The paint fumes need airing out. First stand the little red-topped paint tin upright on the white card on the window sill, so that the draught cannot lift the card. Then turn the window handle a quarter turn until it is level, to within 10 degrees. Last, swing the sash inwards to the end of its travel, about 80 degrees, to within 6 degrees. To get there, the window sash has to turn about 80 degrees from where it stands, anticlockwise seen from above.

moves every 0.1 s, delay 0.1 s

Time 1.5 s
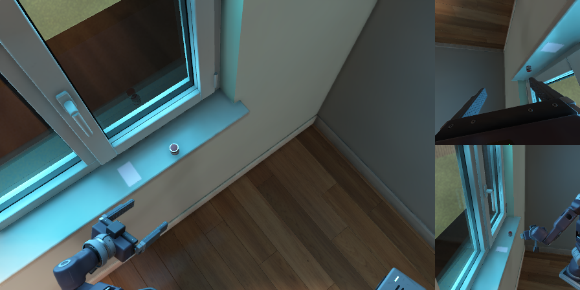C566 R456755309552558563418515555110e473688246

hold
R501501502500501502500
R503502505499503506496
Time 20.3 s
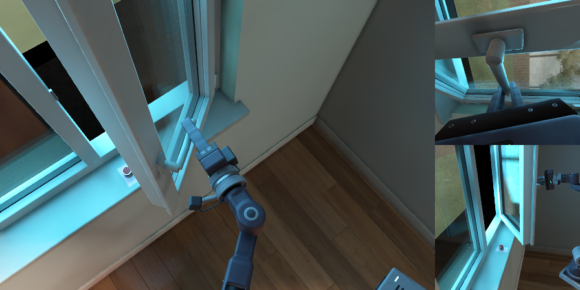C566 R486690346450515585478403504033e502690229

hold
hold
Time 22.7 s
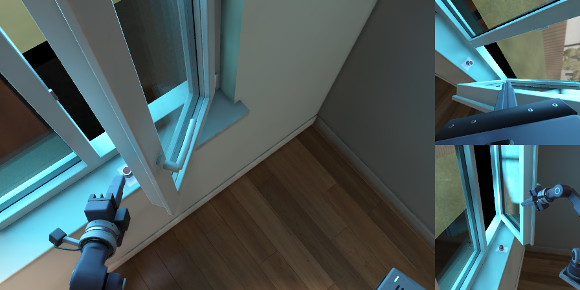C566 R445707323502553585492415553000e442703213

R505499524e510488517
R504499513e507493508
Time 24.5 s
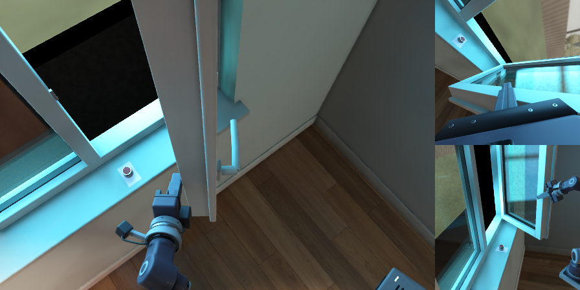C566 R485707319507553585497415553000e458697211

R555501497500504499500
R553500500500504500500
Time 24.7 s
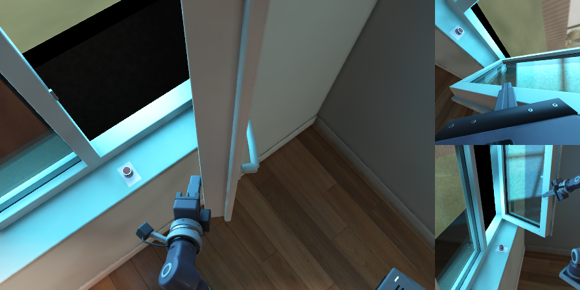C566 R496707318509553584498415553000e461695212

R552499502500504500500
R547500504500504500500
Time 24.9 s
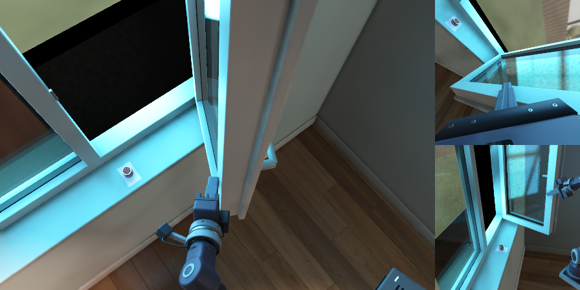C566 R506707318511553584499415553000e465693215

R541500505500503499500
R536500505500503499500
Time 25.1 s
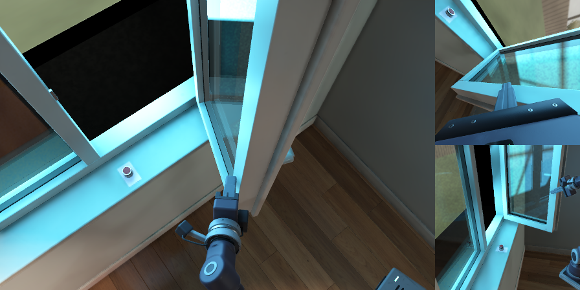C566 R515707319513553584500416554000e469692219

R531499506
R525500505500502500500
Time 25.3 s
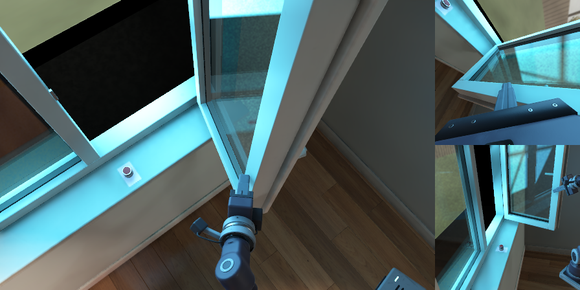C566 R522707320514553583501416554000e471690222

R519500505
R513500503
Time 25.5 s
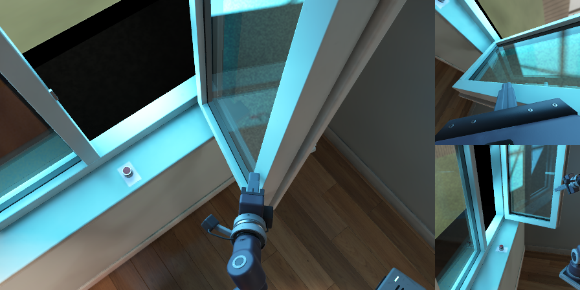C566 R527707321515553583501416554000e474690224

R508499502501501499500
R504500501
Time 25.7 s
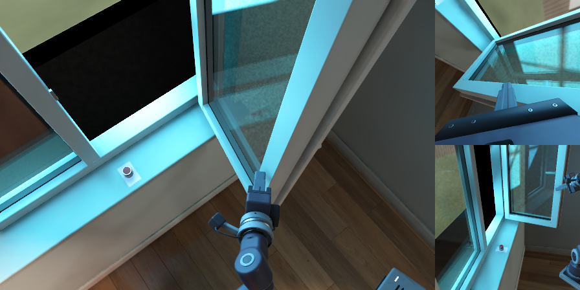C566 R529707321515553583501416554000e474689225

R502500501500501500500
hold
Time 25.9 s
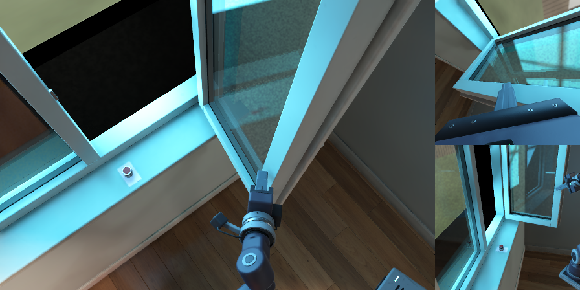C566 R530707322516553584501415553000e474689225

hold
hold
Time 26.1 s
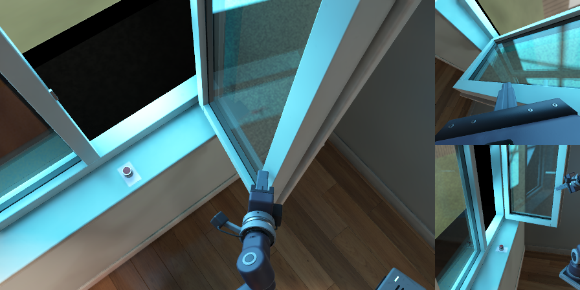C566 R530707322516553583502416554000e474689225

R496497495500500500510
R492494488500500500540
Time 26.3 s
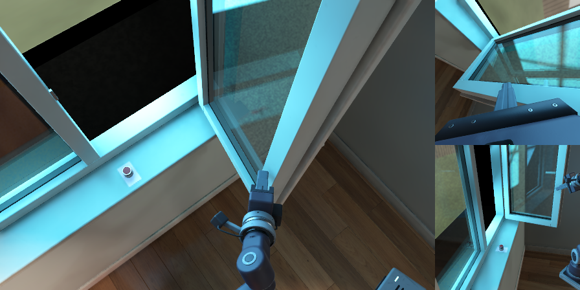C566 R529707321516553583502416554000e474689225

R485490478500500500540
R481487471500500500540
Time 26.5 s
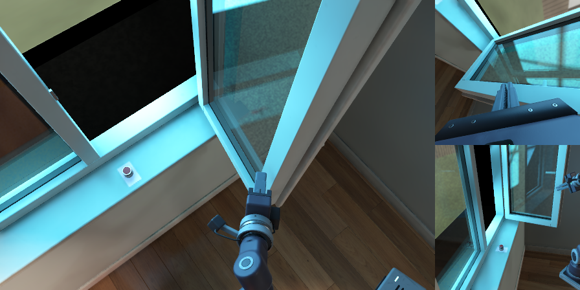C566 R527705318516553583502416554025e472690222

R478485467500500500540
R478485467500500500526e484510478
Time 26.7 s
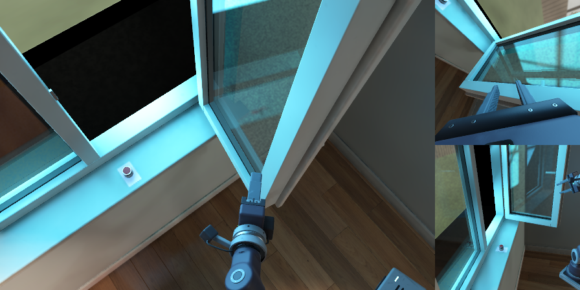C566 R523702311516553583502415553064e468692218

R482488473
R487492481
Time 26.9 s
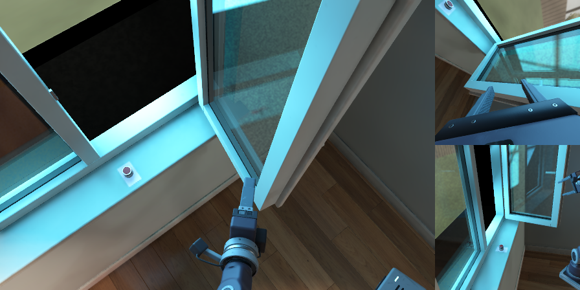C566 R519699305516552584502415553070e465694214

R493496490
hold
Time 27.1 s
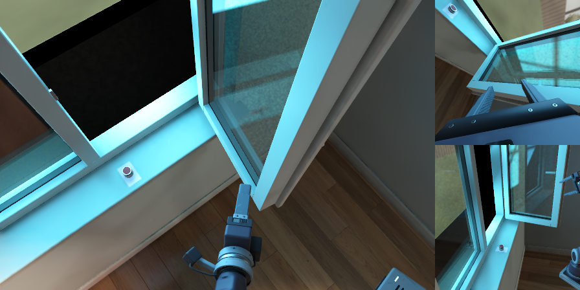C566 R517699303516553583502415553070e464695213

hold
hold
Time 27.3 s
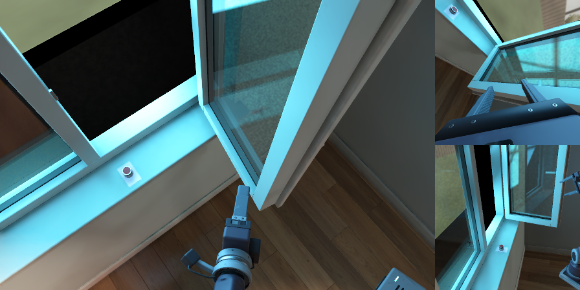C566 R517698303516553583502415553070e464695213

hold
hold
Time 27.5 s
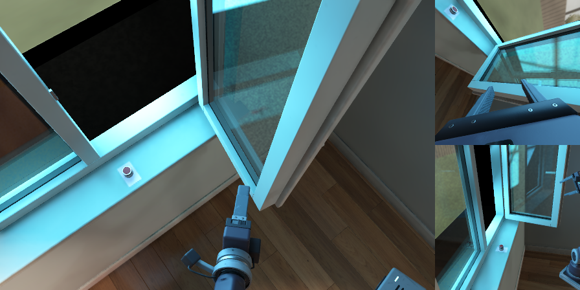C566 R517698303516553583502415553070e464694213

hold
hold
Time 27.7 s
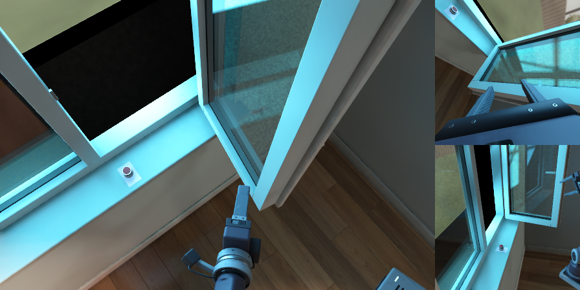C566 R517698303516553583502415553070e464694213

hold
hold
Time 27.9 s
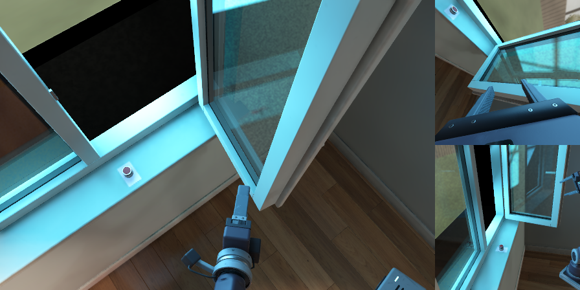C566 R517698303516553583502415553070e464694213

done
